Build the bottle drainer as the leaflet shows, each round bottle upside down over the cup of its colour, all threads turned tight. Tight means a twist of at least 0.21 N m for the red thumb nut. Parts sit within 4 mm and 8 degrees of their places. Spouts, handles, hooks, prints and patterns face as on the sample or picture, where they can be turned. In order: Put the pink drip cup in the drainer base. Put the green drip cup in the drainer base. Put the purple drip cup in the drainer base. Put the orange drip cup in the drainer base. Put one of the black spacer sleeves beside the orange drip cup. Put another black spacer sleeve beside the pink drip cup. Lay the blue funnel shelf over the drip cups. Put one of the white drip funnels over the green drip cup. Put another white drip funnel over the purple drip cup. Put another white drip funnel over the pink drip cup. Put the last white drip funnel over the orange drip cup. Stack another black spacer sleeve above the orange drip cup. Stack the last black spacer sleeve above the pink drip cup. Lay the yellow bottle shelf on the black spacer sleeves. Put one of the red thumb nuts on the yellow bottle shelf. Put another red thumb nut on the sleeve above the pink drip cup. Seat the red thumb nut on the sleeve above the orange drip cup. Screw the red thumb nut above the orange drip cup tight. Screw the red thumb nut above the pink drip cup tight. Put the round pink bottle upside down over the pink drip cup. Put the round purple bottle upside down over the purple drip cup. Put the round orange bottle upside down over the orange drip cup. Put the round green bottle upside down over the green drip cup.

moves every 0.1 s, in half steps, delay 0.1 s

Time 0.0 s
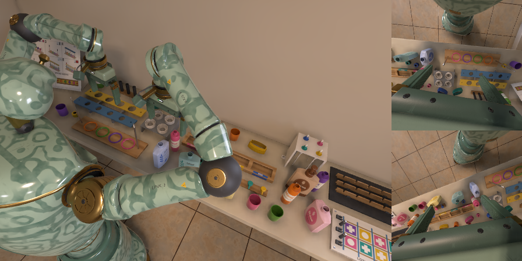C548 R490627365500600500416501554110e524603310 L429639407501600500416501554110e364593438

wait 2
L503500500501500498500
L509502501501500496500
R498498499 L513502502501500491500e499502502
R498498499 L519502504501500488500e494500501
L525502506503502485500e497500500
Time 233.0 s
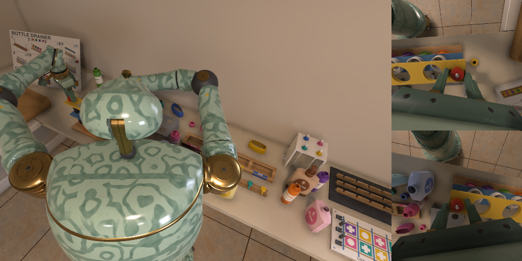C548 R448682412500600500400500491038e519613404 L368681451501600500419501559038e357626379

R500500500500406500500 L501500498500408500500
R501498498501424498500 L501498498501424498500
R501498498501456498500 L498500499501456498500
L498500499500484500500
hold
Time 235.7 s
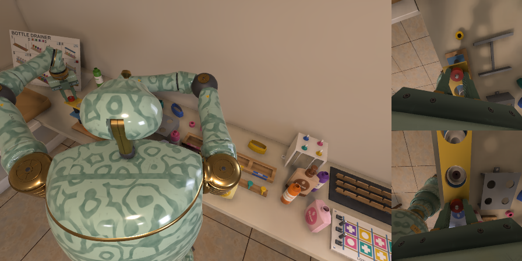C548 R447683412500600500532500595029e519617405 L367682450502600500586499551028e358623379

R504500498500608500500 L502498501502608501500
R504500498500608500500 L503498502502606501500
R505500496500606500500e504520505 L503498502502606501500
R503500495498606499500 L503496502502608501500
R503500495498608499500 L503496502502608501500
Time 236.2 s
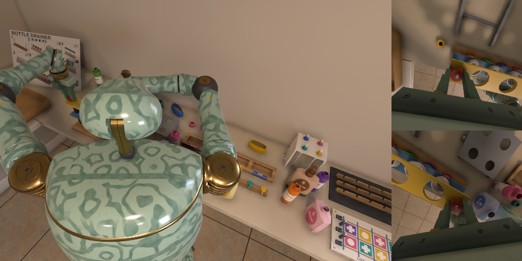C548 R448683413500600500597500523029e520620406 L367682450501600499589499454028e358621379

R502500497498608499500 L503496502502608501500
R502500497498606499500 L504496501502608501500
R502500497500608500500 L504496501502608501500
R502500497500608500500 L504496501500608500500
R502500497500606500500 L504496501501608498500
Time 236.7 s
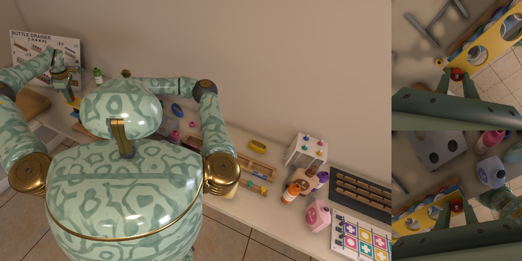C548 R448683413500600500571500429029e520624407 L367682450501600499507499400028e359620379

R502500497500608500500 L504496501501608498500
R502500497500604500500 L504496501500604500500
R502500497500594500500 L504496501500594500500
R501502498500576500500 L504496501500578500500
R501500498500544500500 L503496500500546500500
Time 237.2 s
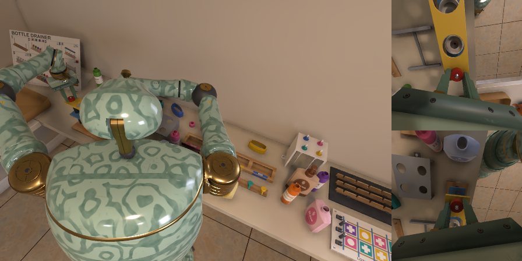C548 R448683412501600500485500401029e520629408 L367682450501600500424501436028e359620379

R501500498500516500500
hold
hold
R501500498500498500510 L503496500500500500510
R501500498500498500509
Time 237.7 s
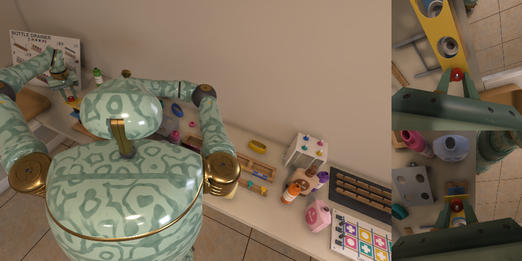C548 R448683412501600500472500404031e520630408 L367682450501600500416501446029e359620379

R501500498500500500500 L503498500
hold
R501500498500496500500 L498500499500494500500
R501500498500468500500 L500498497500468500500
R500498500500438500500 L501498498500438500500
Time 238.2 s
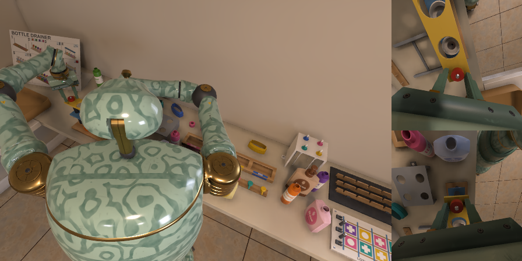C548 R448683412501600500476500403038e520630408 L368682451501600500418501442038e359620379

R500498500500414500500 L501500498500414500500
R500498500500400500500 L500500500500400500500
R501498498499394502500 L500498500500394500500
R501498498500392500500 L501498498500392500500
R501498498500394500500 L501498498500392500500e498498496
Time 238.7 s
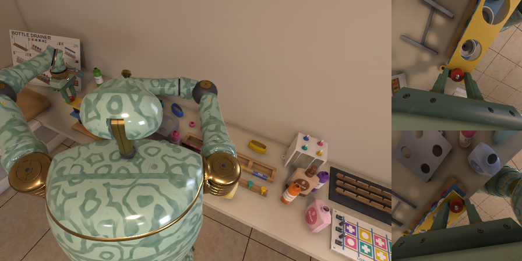C548 R448683412500600500559500419038e520626407 L368682451501600500491500400038e359621379

R498498499500392500500 L500500497502392501500
R500498500500392500500 L500498500500392500500
R500498500500394500500 L500498500501392498500
R501500498499394502500 L501498498500394500500
R501500498500392500500 L500498497500394500500
